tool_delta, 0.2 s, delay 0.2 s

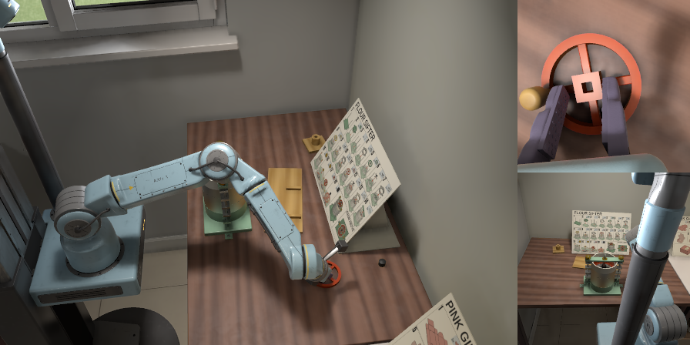R 153 1130 827, 42 82 40, 69 0 -73, 33. Camera 1153, -2 67 75, 100 4 0

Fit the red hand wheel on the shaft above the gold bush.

R498499503500500500467
